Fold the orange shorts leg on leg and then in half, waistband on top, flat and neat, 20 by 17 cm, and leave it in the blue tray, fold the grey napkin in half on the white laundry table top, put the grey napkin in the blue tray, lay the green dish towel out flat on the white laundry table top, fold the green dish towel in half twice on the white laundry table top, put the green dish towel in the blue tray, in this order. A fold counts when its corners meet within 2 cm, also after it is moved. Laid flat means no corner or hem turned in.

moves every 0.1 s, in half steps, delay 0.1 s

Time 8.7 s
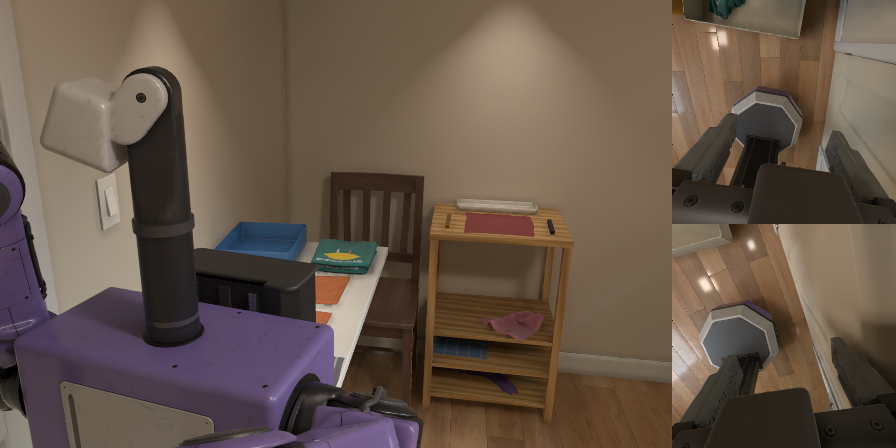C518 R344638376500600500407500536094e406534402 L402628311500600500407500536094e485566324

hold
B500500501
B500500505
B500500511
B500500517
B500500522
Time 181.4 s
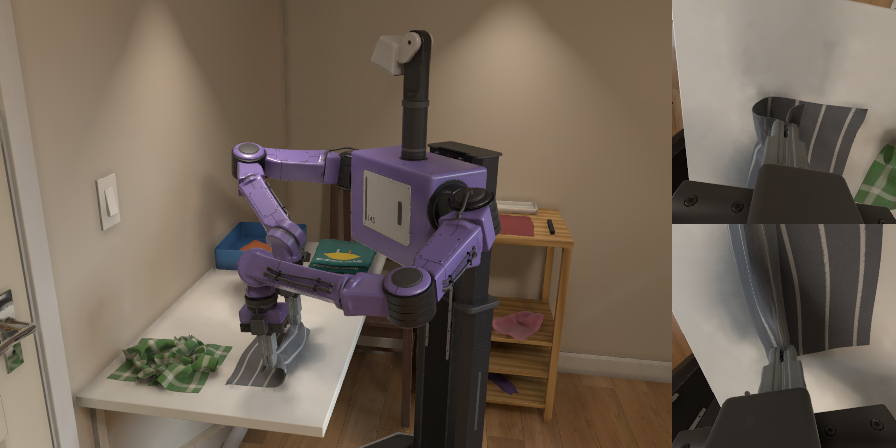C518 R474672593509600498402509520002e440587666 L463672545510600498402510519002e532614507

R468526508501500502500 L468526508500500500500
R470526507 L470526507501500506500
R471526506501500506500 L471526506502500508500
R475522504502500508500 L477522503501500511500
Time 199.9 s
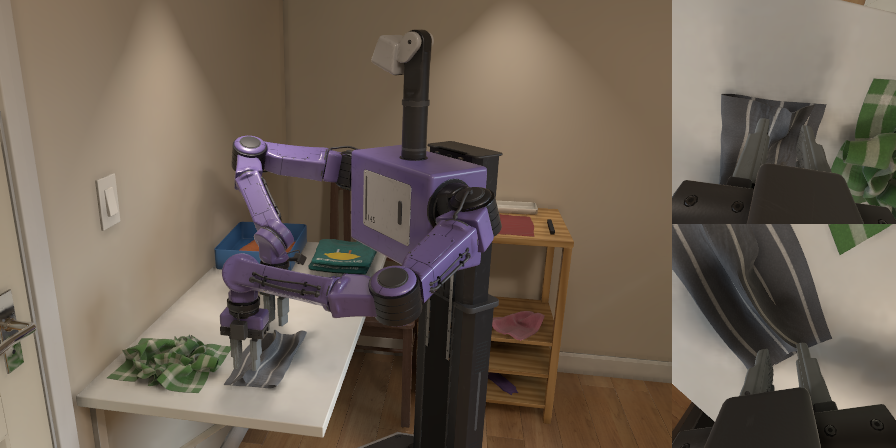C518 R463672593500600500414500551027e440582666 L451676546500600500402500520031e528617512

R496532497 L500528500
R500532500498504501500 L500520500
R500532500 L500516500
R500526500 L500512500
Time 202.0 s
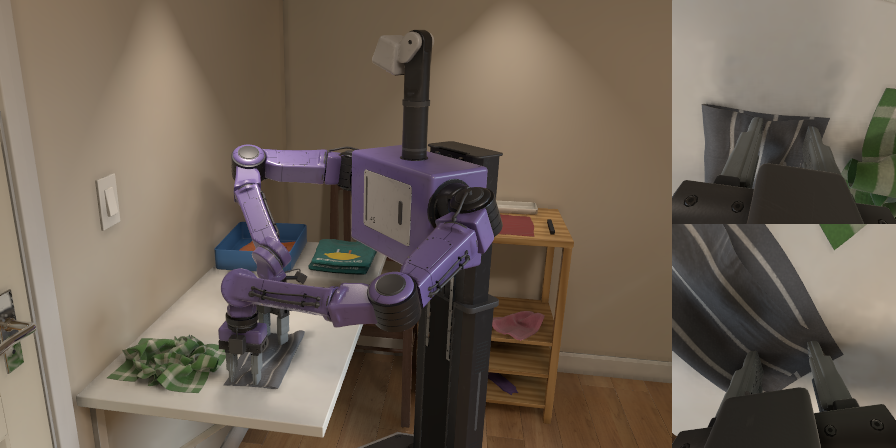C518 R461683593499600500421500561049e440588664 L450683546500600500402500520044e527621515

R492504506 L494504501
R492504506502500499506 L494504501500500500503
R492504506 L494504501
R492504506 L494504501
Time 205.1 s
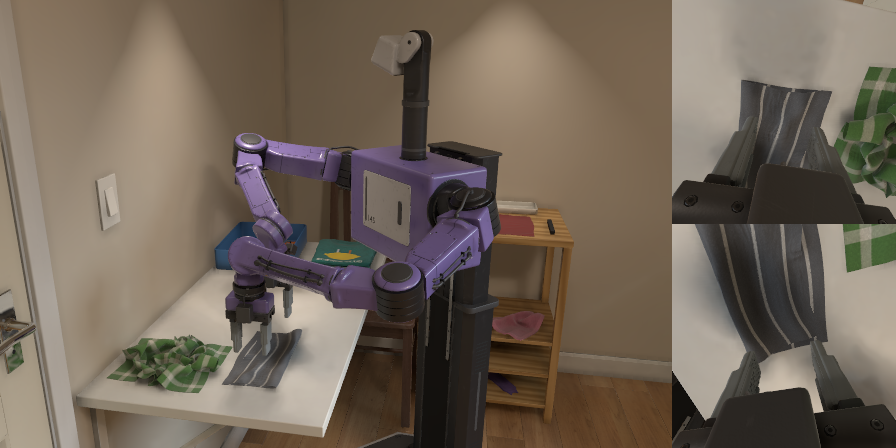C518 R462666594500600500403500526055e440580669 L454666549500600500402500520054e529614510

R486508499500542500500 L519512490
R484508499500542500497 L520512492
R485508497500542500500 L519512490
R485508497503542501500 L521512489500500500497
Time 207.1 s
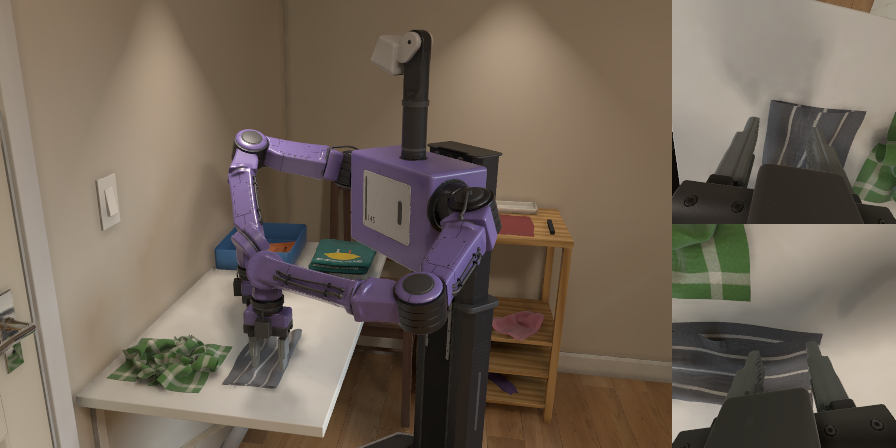C518 R449673592500600502495498600042e441577664 L464672544500600500402500520051e538616504

R492518497500528500500
R496528500
R498534501
R498534501
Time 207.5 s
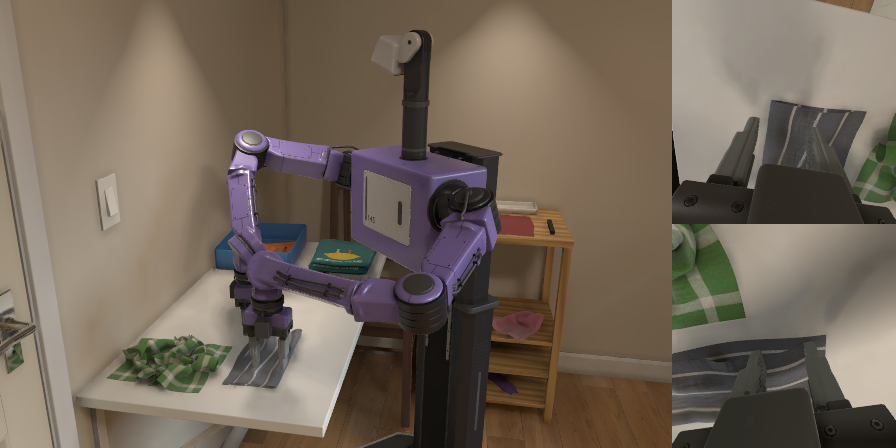C518 R448676592500600502513498599042e441578662 L464672544500600500402500520051e538616504

R500528500
R500520500
R502512499
R502510499
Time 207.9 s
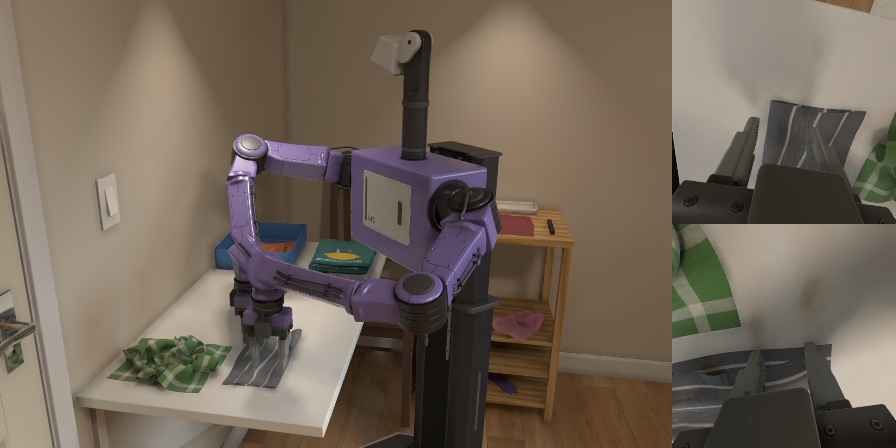C518 R447681592500600502513498599042e441580660 L464672544500600500402500520051e538616504

R502510499
R501510502500500500503
hold
R500506504500500500503
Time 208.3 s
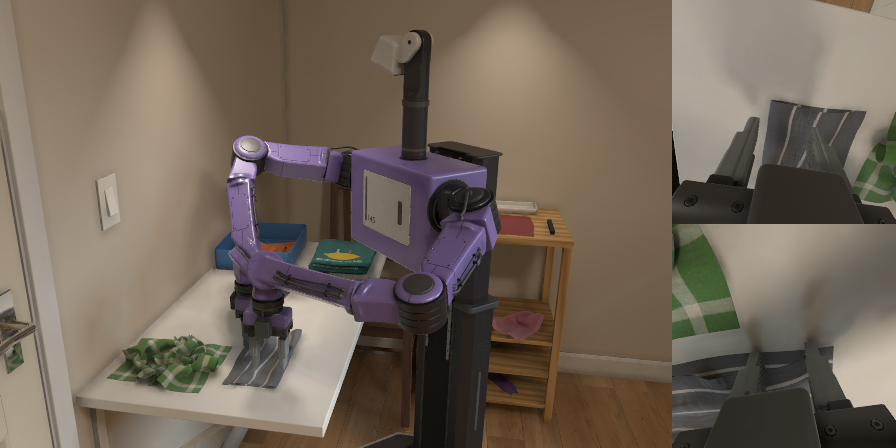C518 R448683592500600502513498599045e441581660 L464672544500600500402500520051e538616504

R500506504
R500506504502500499503
R499506507
R499506507502500499503
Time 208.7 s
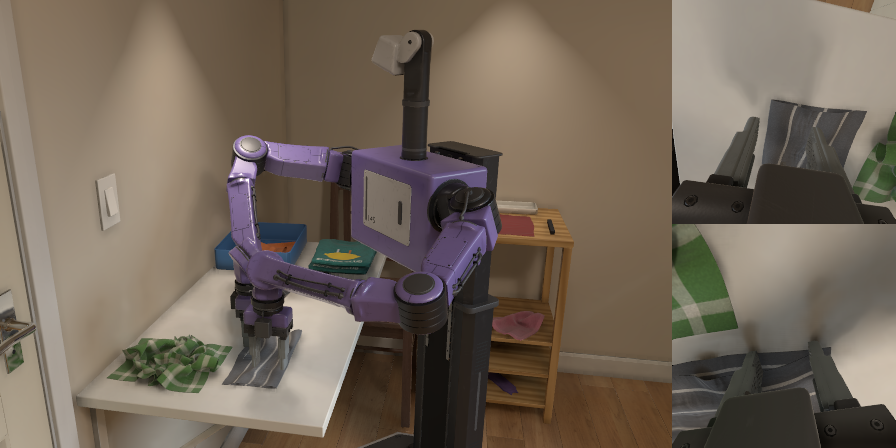C518 R448683592500600502513498599050e441581660 L464672544500600500402500520051e538616504

Re498506505
R501506506
hold
R500506509
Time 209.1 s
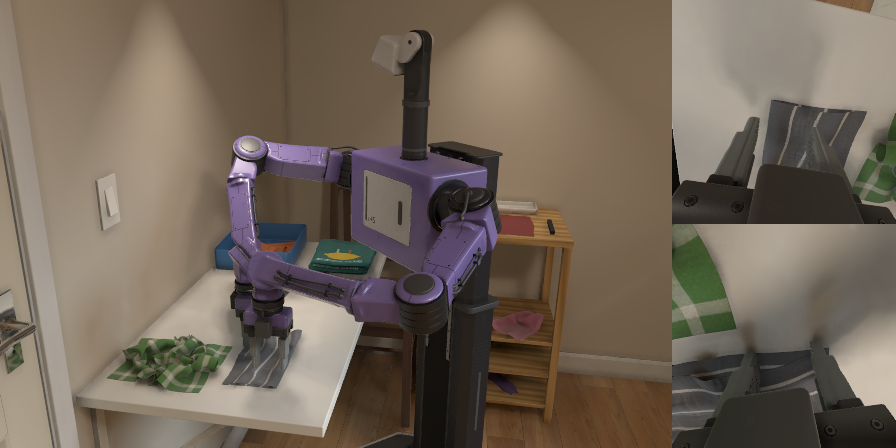C518 R448683592501600501513499599054e441581661 L464672544500600500402500520051e538616504

hold
R499504507503500501503
hold
hold
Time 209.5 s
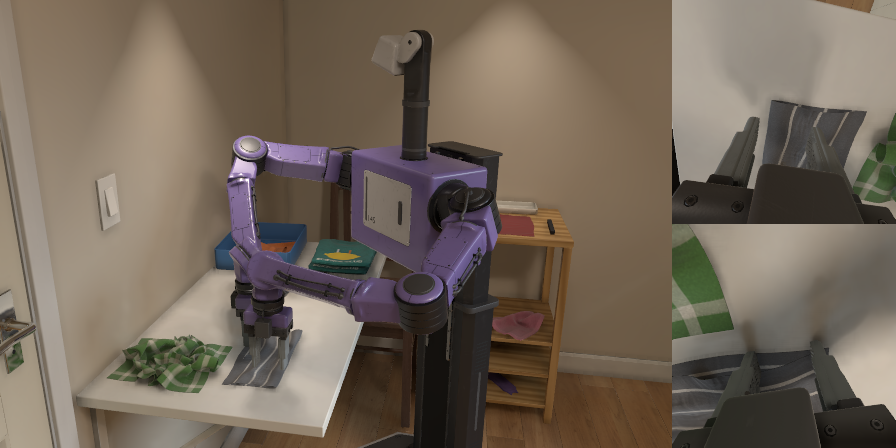C518 R448683593501600501513499599056e441581662 L464672544500600500402500520051e538616504

R499506503503500501497
hold
hold
R499506503
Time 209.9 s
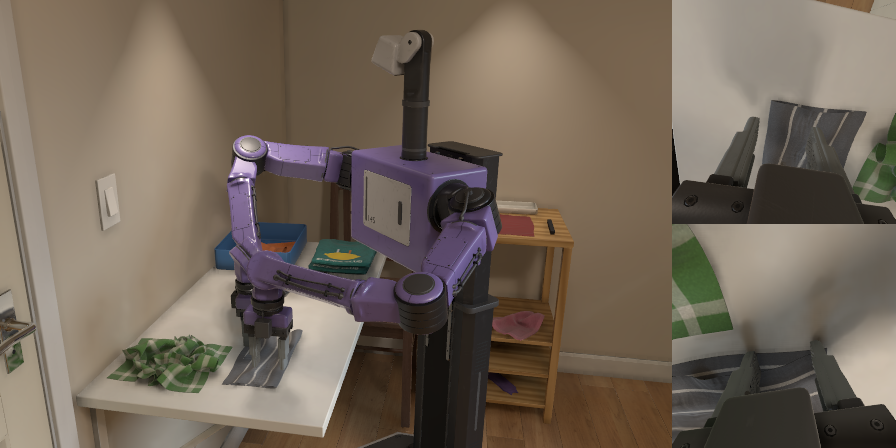C518 R448683593500600501513499599054e441581662 L464672544500600500402500520051e538616504

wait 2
R499498503500500500503
R499490503
R499482503498500501500
R501478502498498501500
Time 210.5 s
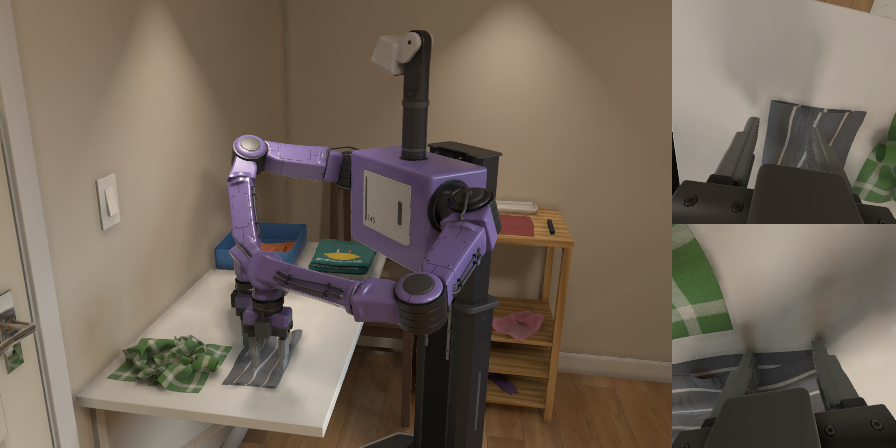C518 R448682593500600501513499599057e441581662 L464672544500600500402500520051e538616504

R507480501498486501500e499494516
R513484502498472501500
R517486502500462500500
R519488501500458500497
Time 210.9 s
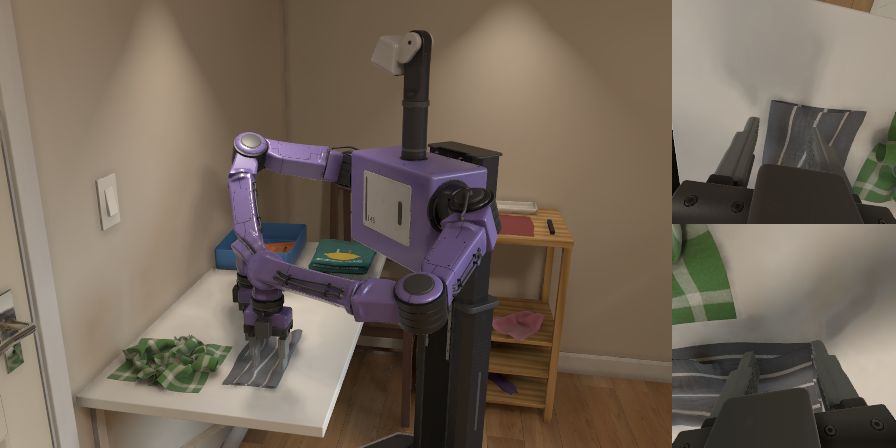C518 R449679594500600500504500600057e441579664 L464672544500600500402500520051e538616504

R519488501500458500500
R519488501500458500500e499500507
R519488501500458500500e498502510
R519488501500458500500e498506505 L500500500
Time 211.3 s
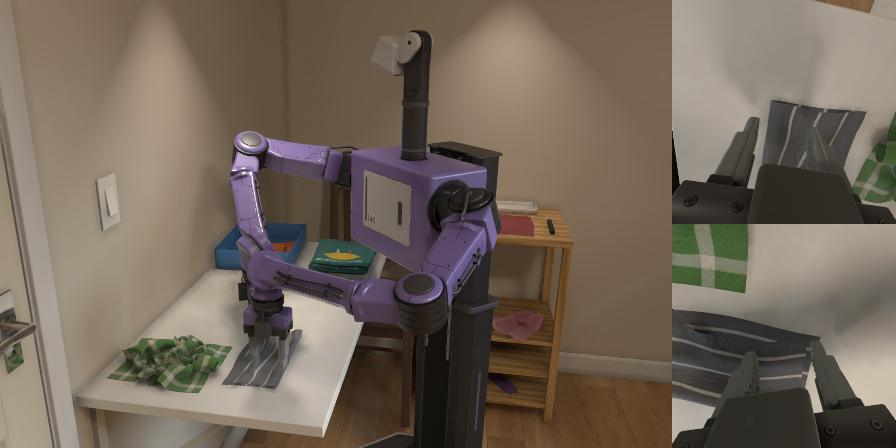C518 R452677594500600500479500598054e441579665 L464672544500600500402500520051e538616504

R520488503500458500500e499502507
R518488504500458500500e499502507
R519488501500458500500e500500504
R519488501500458500500e500500504
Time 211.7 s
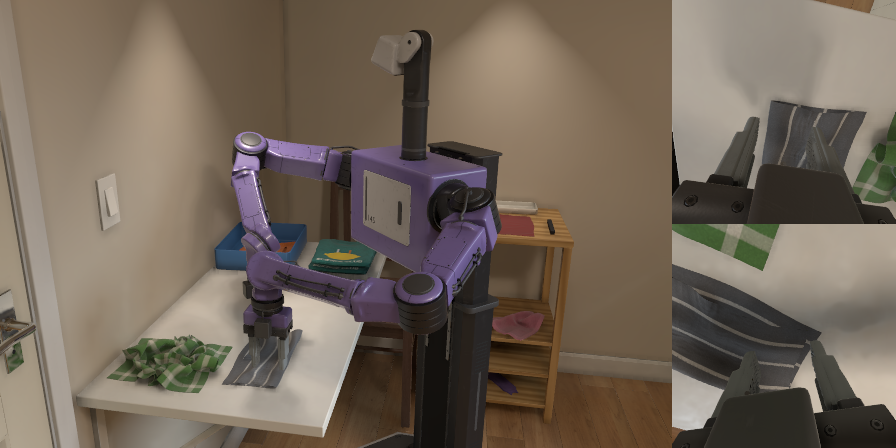C518 R455675594500600500455500589054e441579667 L464672544500600500402500520051e538616504

R520488503502458499500e499502503
R520488503500458500500
R520488503500458500500
R517488502500458500497
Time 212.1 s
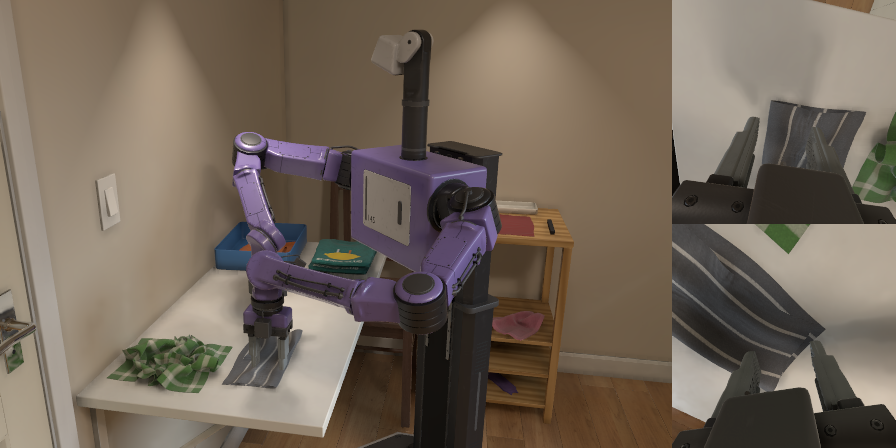C518 R459673595500600500434500575054e441579667 L464672544500600500402500520051e538616504

R517486502500458500500
R519488501500458500500e500500504
R519488501500458500500e499506503
R520488503500458500500
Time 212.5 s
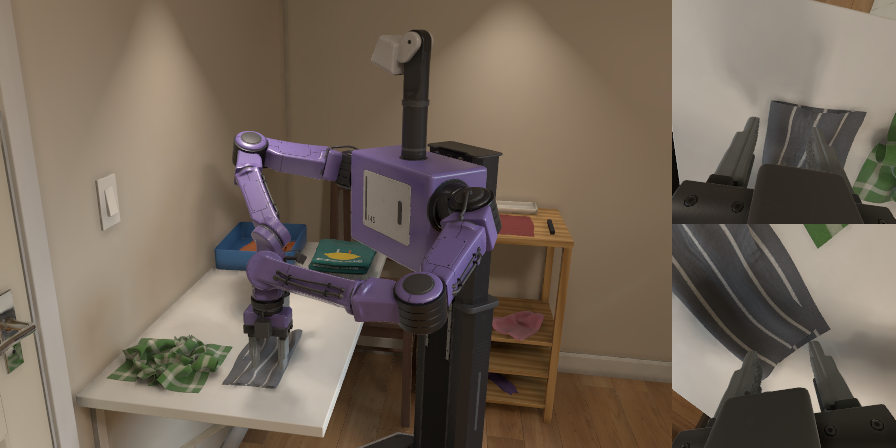C518 R462671595500600500418500557051e441579668 L464672544500600500402500520051e538616504

R520488503500458500500
R519488501500458500500
R519488501500458500500
R517488502500462500500e501500502
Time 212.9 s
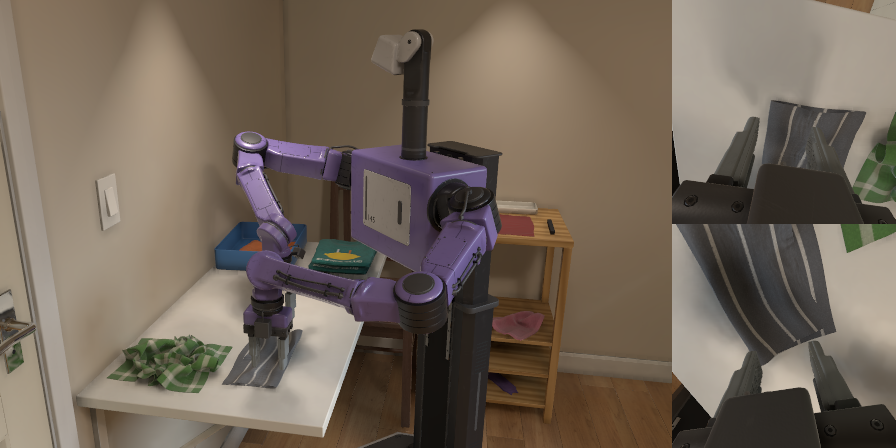C518 R465669596500600500407500538051e441579668 L464672544500600500402500520051e538616504

R513492502500472500500e499506503
hold
hold
hold
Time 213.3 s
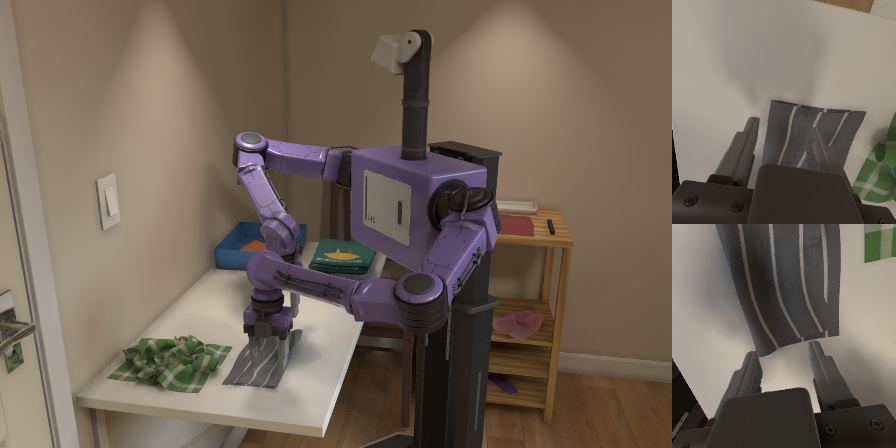C518 R467667596500600500402500520051e440580669 L464672544500600500402500520051e538616504

hold
R512514498501500502497 L504508503501500502497
R523530497502500504500 L507516505
R532542497503500505497 L510524506502500504497
R534544496501500506500 L510526506501500506500
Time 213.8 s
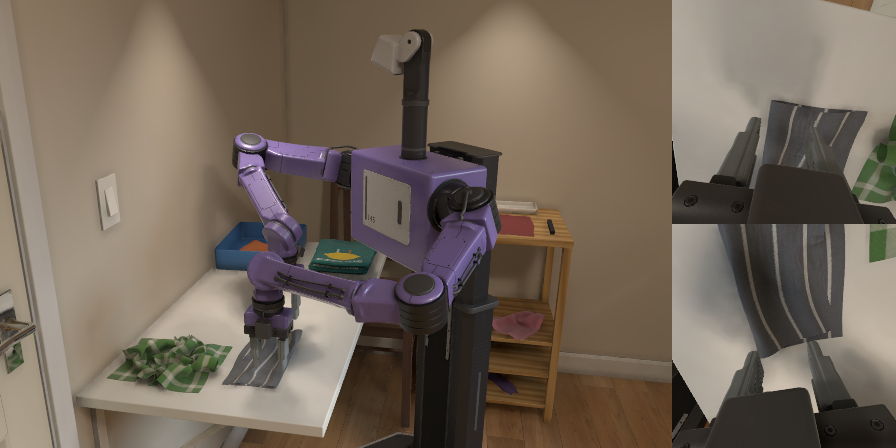C518 R468669596499600500402499520048e440580667 L464673544499600500402499520048e539617504

R534544496501500506497 L510526506501500506497
R534542496e504524460 L508524507501500506500
R523536497e500524475 L505522506
R512528498e500522487 L504520503
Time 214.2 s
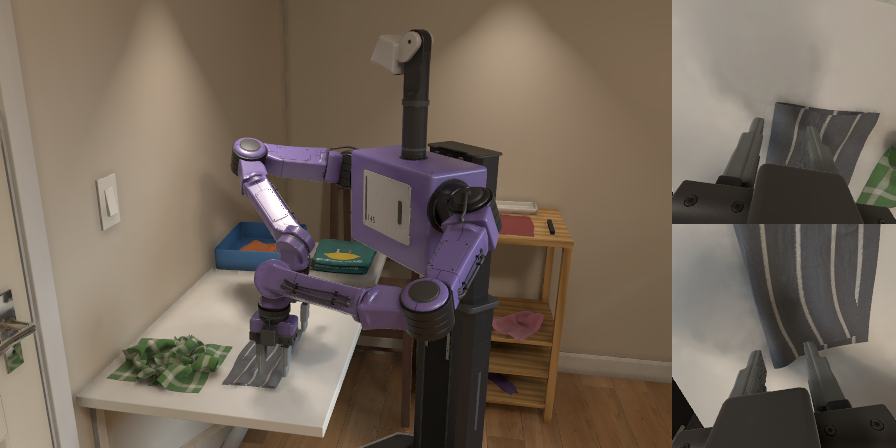C518 R474677595496600501402495519042e441583659 L466678545496600501402496520042e542620504

R502520499e498514496 L500520500
R500518500e501510493 L500520500
R500518500e500512496 L500520500
R500518500499500503497e501512493 L500518500500500500497
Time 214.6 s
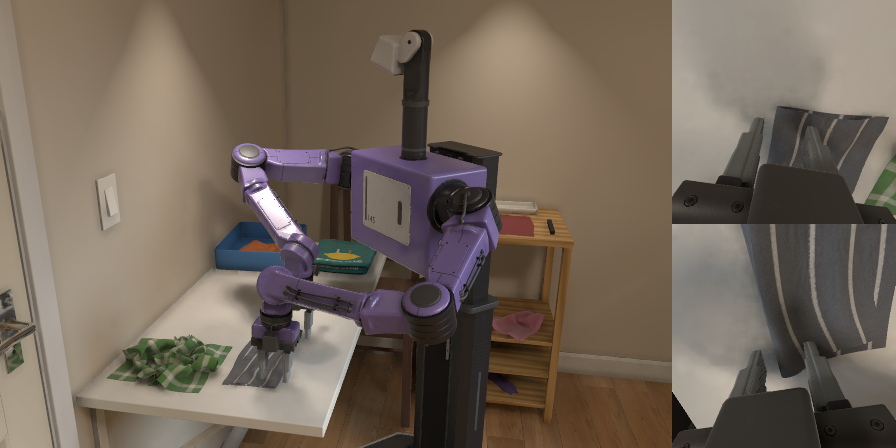C518 R476681595496600501402495520042e441586657 L466681545495600501402495520042e542622504

R496512502 L498512501
R492506502 L494506501501500502497
R490504503501500502497 L490502503
R486504503502500504500 L488502504502500504497
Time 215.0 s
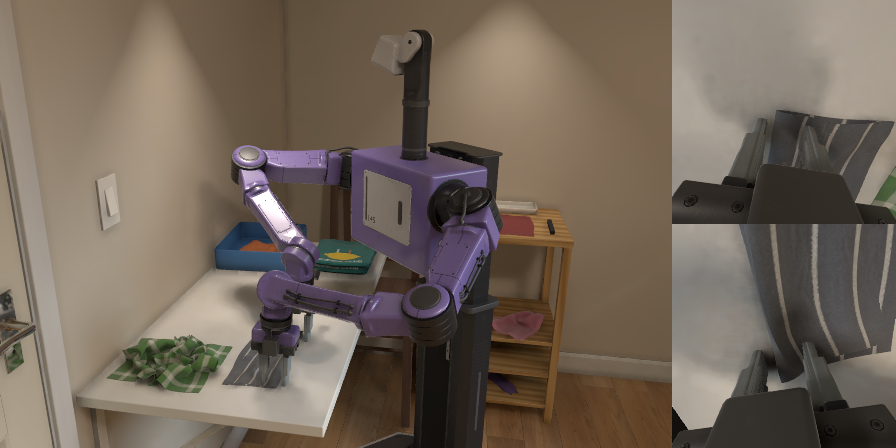C518 R476683594495600501402495520039e441587657 L466683545495600501402495520036e542622505

R484504504503500505497 L486502503500500504500
R481504503501500506500 L486502503501500506497
R484504504502500508497 L486502503501500506500
R483504502501502511500 L486502503502500508497
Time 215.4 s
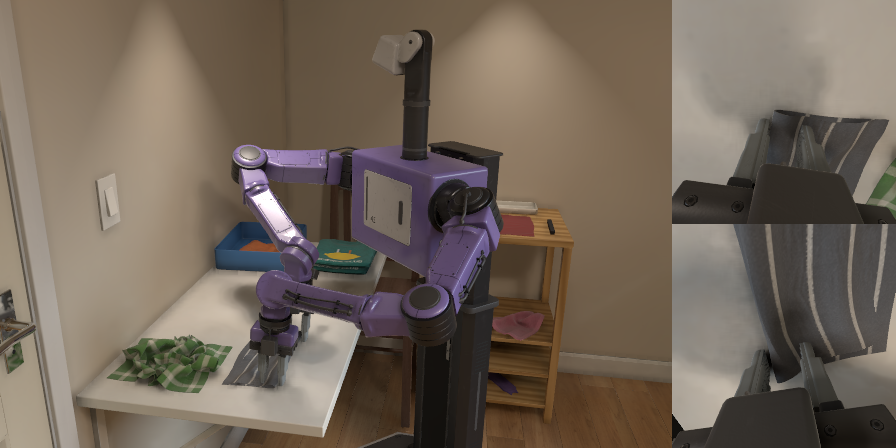C518 R474683595494600501402493519034e441587657 L465683546493600501402493520031e542623505

R483504502502500512497 L486504503503500510500
R481504503502500512500 L488504502502500512497
R483504502502500512497 L488504502502500512500
R483504502502500512500 L488504502502500512497e516516501
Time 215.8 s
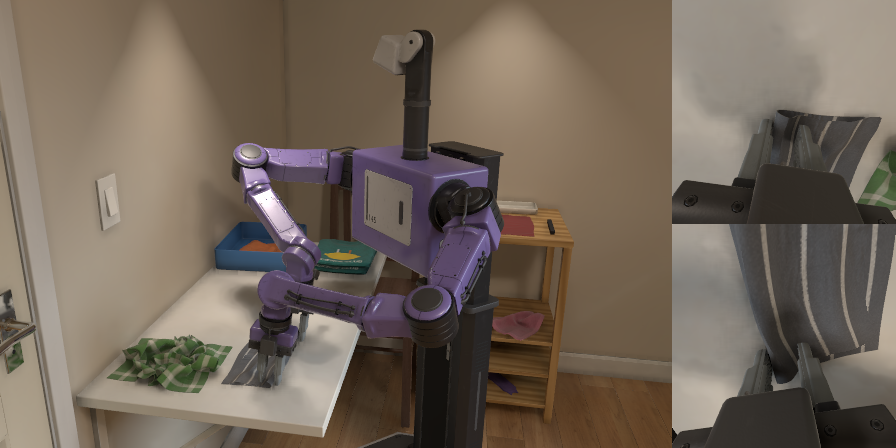C518 R473683595489599502403489520030e441585655 L463683546488599503403488520026e543624505

R486506503503500510497
L492504502500500504497
R489506501500500504497 L494506501501500502500
L496506502500500500497
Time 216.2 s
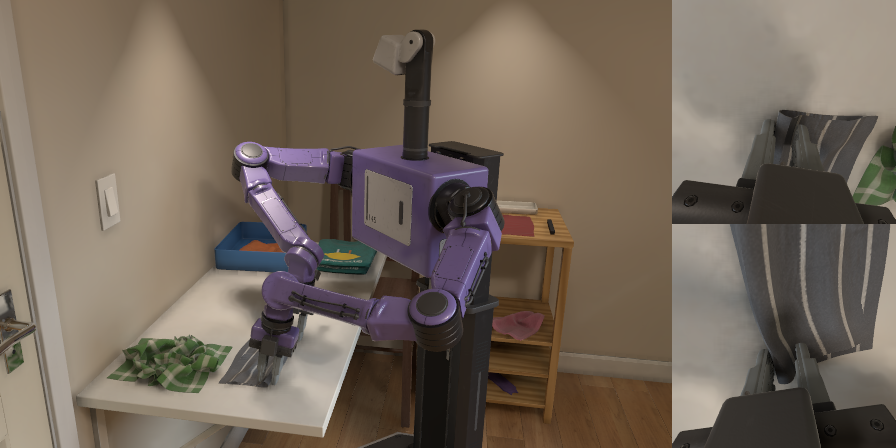C518 R472683595484599503403484520026e442584653 L462683546483599503403483520021e545625505

R491506500499500503497
R491506500501500502500 L496504502500500500497
R494506501501500502497
L496504500500500500497
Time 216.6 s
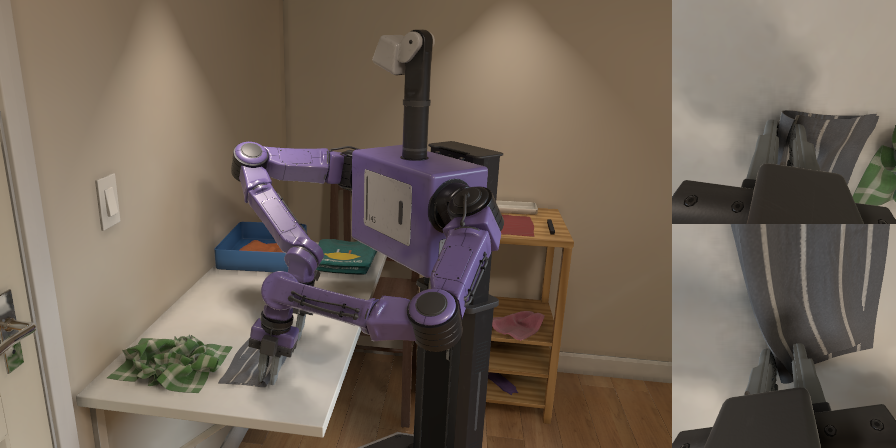C518 R472683595484599503403484520021e442584653 L462683546483599503403483520016e545625505

R494506501501500502497
L497504499500500500497
R496506500500500500497
L500504500501500502497
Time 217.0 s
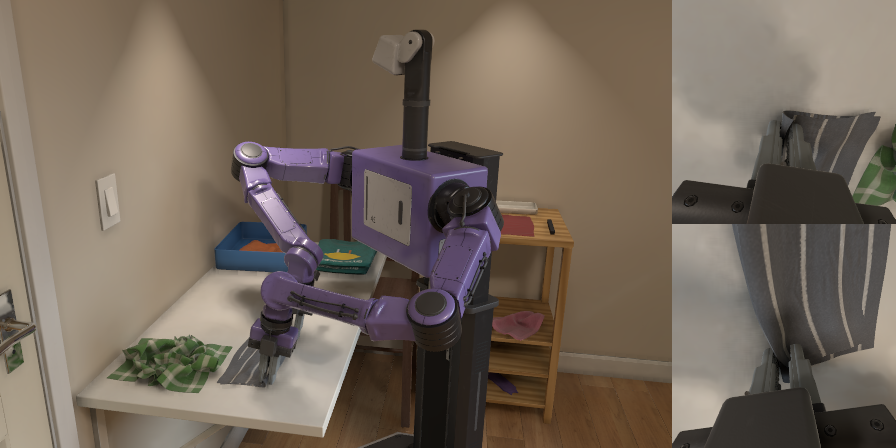C518 R471683595483599503403483520015e442584653 L462683546483599503404483520011e545625505

R497504499500500500497
R497504499501500502500 L500506500
R497504499501500502497
hold
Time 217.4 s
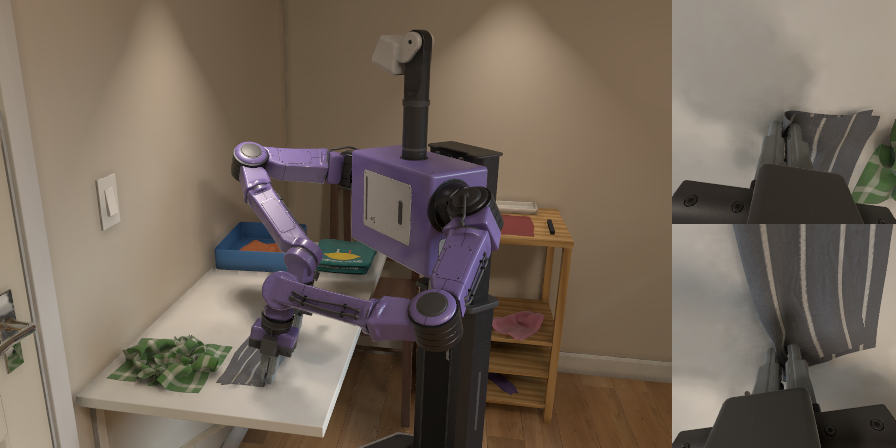C518 R471683595483599503403483520010e442584653 L462683546482598503404482520007e545625505

R498506501
R496502502500500500497 L497502499501500497497
R495492503 L496490500500500500500
R493484504501500502500e501492506 L491480500501498502500
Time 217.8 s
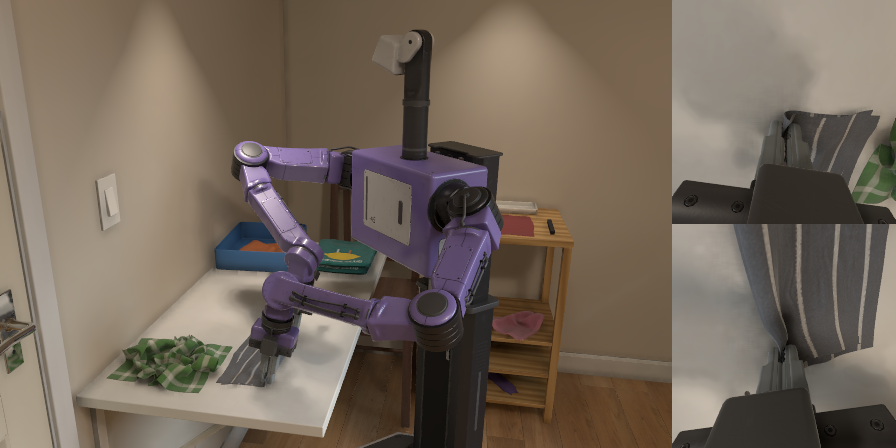C518 R471682595482598503404482520004e442583653 L462683546482598503404482520006e545625505

R490474503502500504500e499486512 L492476502502498504500
R487464500 L488466502
R480452504499500498500 L481450503499500498500
R471442506499498494500 L472440508499500494500
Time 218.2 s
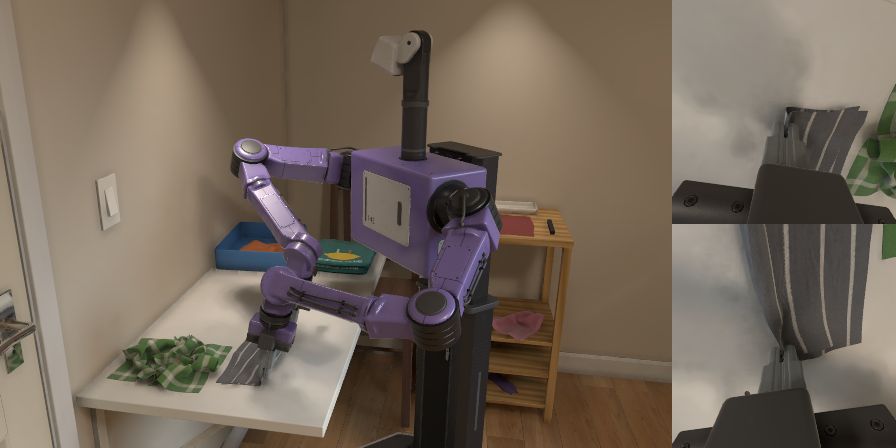C518 R469678596481598504404480520002e442581655 L460679547480598504404480519002e545624504

R466436509497500490500 L465434507497500490500
R465432507498500488500e500472561 L463432508498500488500
R468426508498498488500e501478563 L471426506498498488500
R471418506500496487500e503478562 L480418504497496486500e452452516
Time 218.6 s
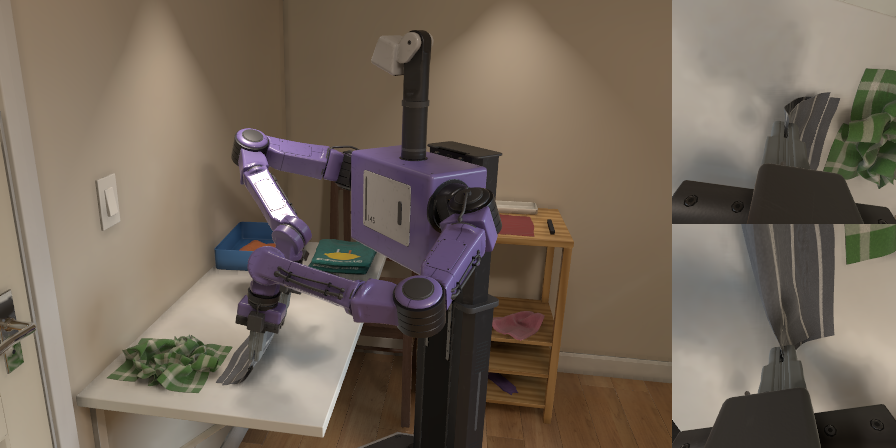C518 R464668597485599503403485520002e442576664 L455668548485599503403485519002e537618506

R473414505500494487500e506476558 L484412504497494486500
R472418503498492488500 L486416503498492488500
R469432501499486489500 L493432499499486489500
R465446498498478492500 L504448495501478493500
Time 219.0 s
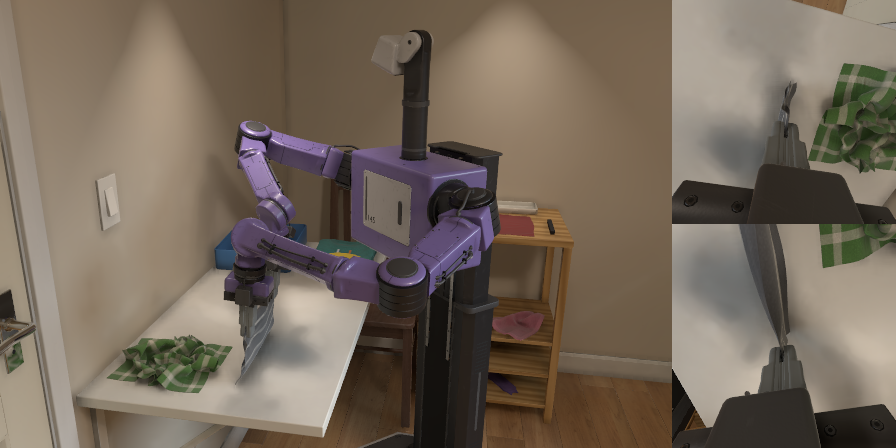C518 R460656598492600502402492517002e443572674 L452656548492600501402492517002e529609508

R466456495499474494500 L511458492499474494500
R463460495500472496500 L513460491500472496500
R465460494501472497500 L512458493500472496500
R462462493503472496500e499504503 L512460496500472496500
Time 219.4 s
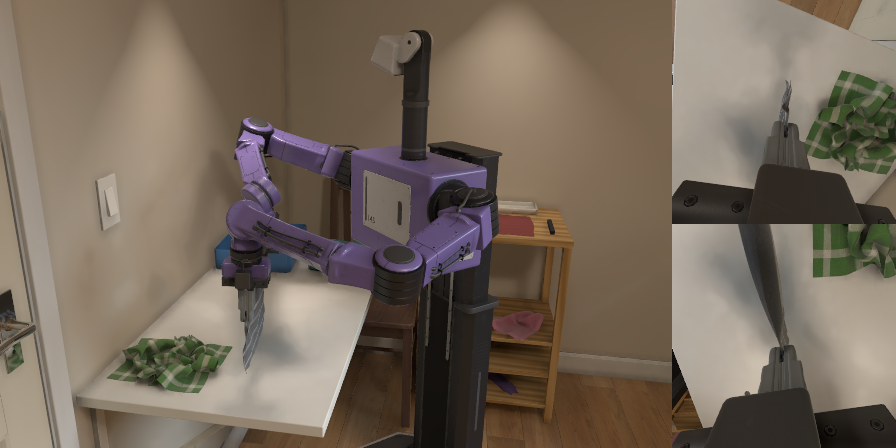C518 R453645597497600500400497503002e443571678 L453645547497600500400497503002e527604508

R464460492500472496500 L512460496500472496500
R463464495500472496500 L510464502500472496500
R457474509501470497500 L509472518501470497500
R453484522502468499500 L505482536502468499500
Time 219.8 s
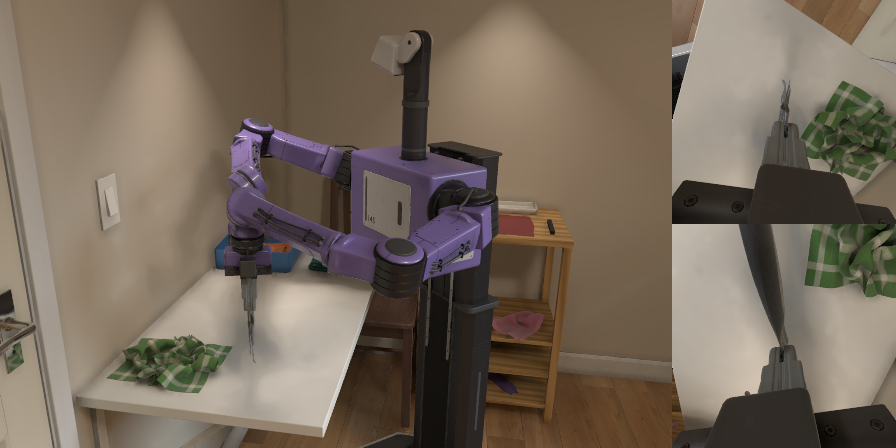C518 R447639596500600500401500486002e443571679 L455639547499600500401499486002e527600508

R450490533500468500500 L505490549500468500500
R449492536500468500500 L503494553500468500500
R449494536500468500500 L504494554499468498500
R450494533500468500500e501522531 L502492555500466500500
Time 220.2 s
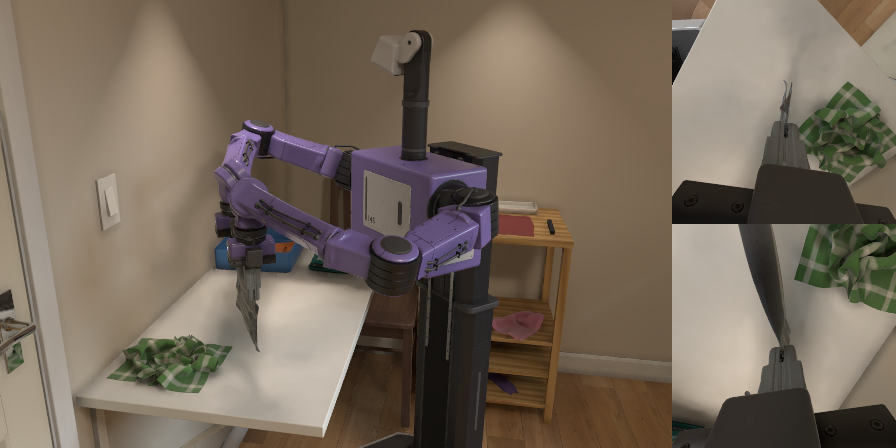C518 R439636601500600500405500468002e444573684 L455636553500600500405500468002e525600510

R451494531500466500500 L503492557500466500500
R451492531501466502500 L501492558500466500500
R454492529501466502500 L502494560500468500500e474514532
R453492527501468502500 L500494561502468499500
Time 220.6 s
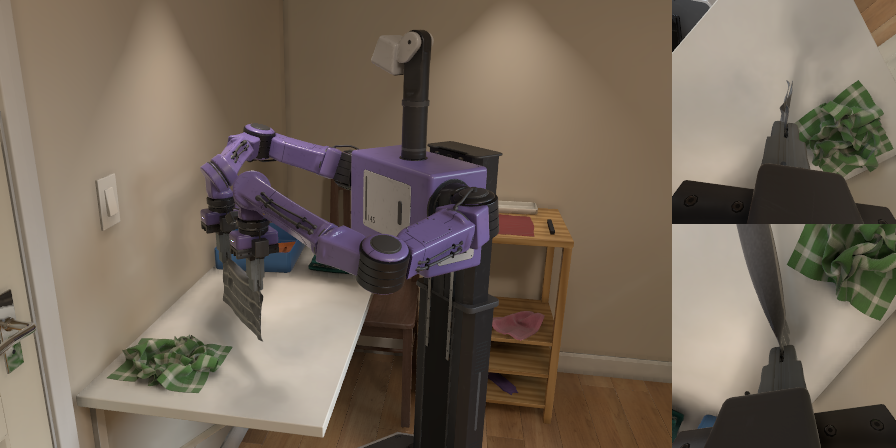C518 R430635606500600500413500450002e444576689 L456635563500600500413500450002e521601514

R455492526500468500500 L500494561502468499500
R454492524500468500500 L499492562500468500500
R456494523500468500500 L498492564500468500500
R456494523500466500500 L496492565501466502500
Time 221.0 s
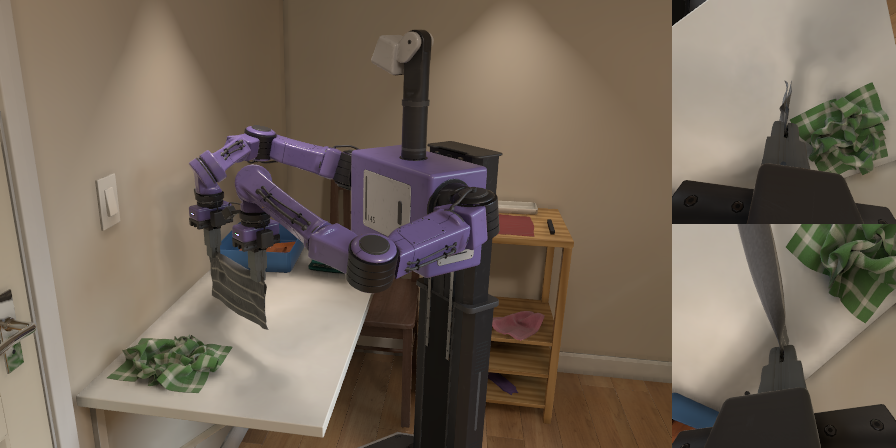C518 R422634611500600500425500434002e444578692 L456634573500600500425500434002e516603520

R458494522500466500500 L496492565501466502500
R463492520498470501500 L495494559500470500500
R477494512e499510503 L496496540500480500500
R489498506e499510503
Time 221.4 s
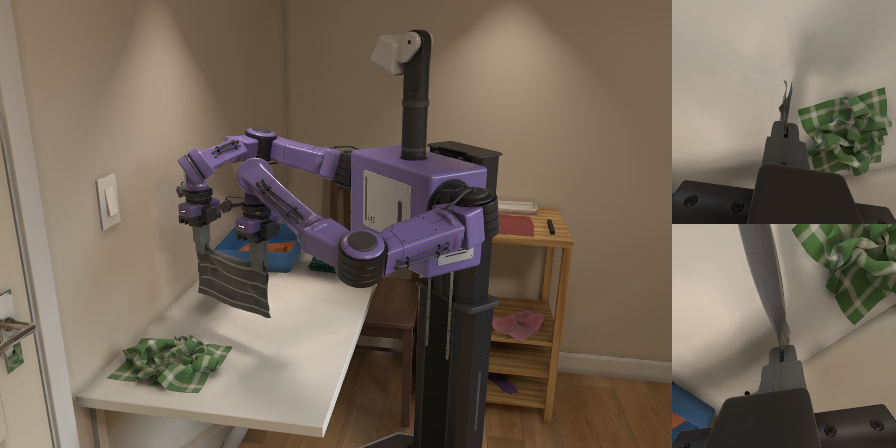C518 R415633614500600500439500421002e444579693 L455632584500600500439500421002e511603528

R498500501501498502500
hold
hold
hold
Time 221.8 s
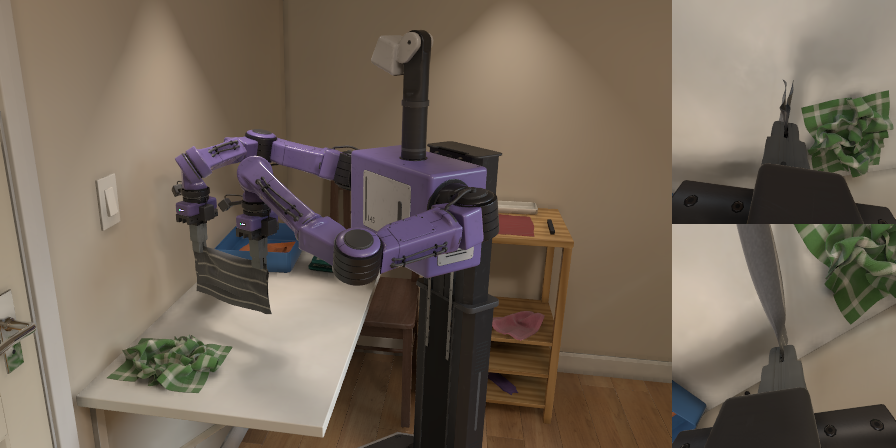C518 R414632615500600500442500419002e444580693 L455632587500600500442500418002e510604529

hold
hold
hold
hold
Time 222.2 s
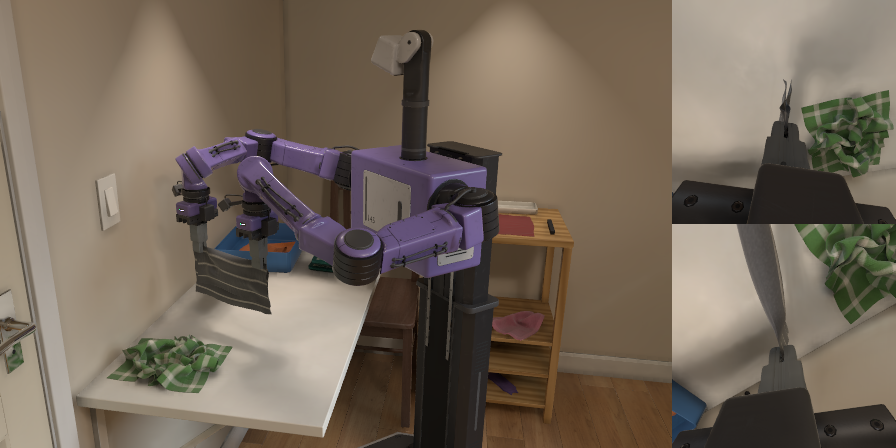C518 R414632615499600500442500419002e444580693 L455632587500600500442500418002e510604529

hold
hold
hold
hold
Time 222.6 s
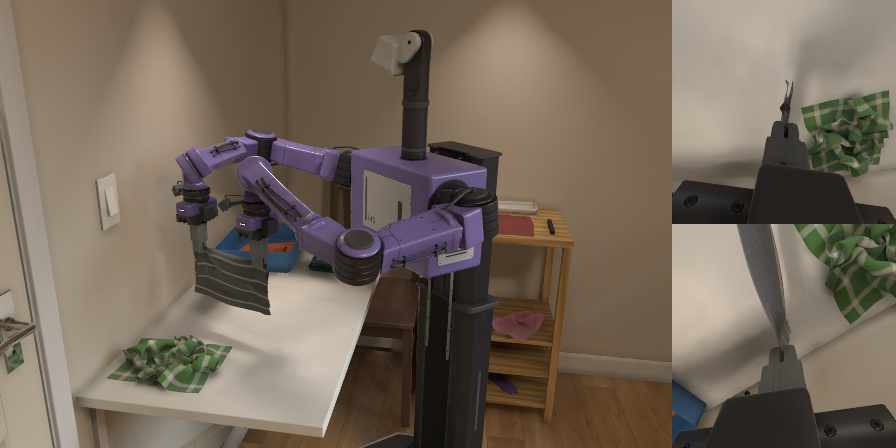C518 R414632615499600500442500419002e444580693 L455632587500600500442500418002e510604529

B500500496
B500500488
B500500478
R499500503 B500500468
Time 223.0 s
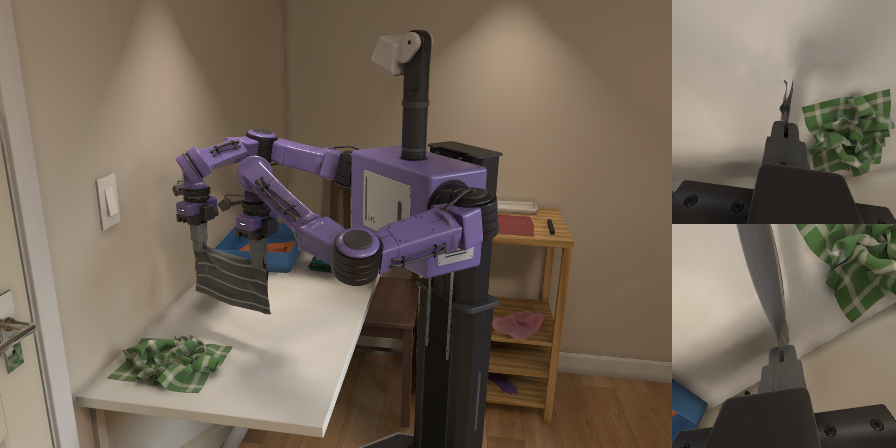C518 R414632617499600500441500419002e445580695 L454632588500600500441500419002e509604530

R500500504 L500500504 B500500460
B500500451
B500500443
R501498502 B500500436
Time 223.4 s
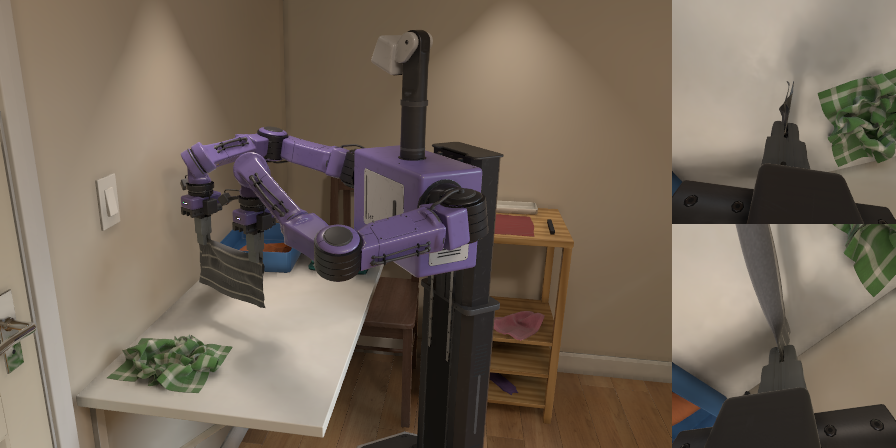C518 R414632633499600500433500426002e453580707 L451632600500600500433500426002e499604536

B500500430
R499500503 L501498502 B500500425
R501500502 L501498502500502500500 B500500421
R501500502 B500500418
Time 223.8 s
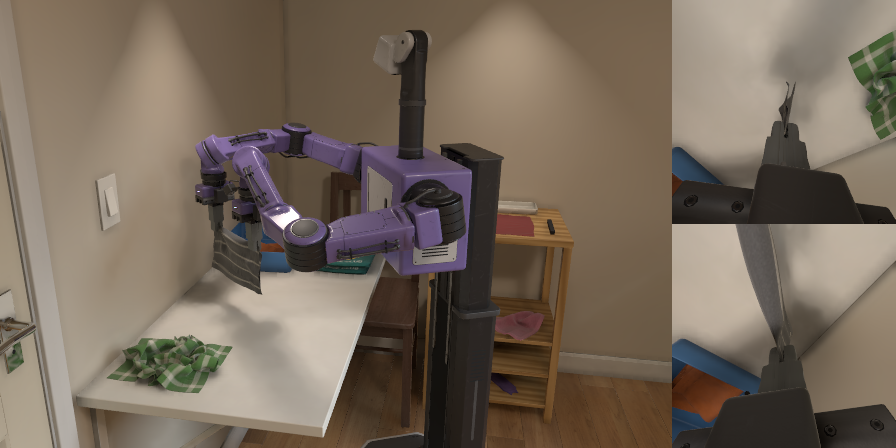C518 R418632661500600500420500441002e471580726 L448632621500600500420500440002e483604549

B500500415
B500500413
B500500413
B500500414
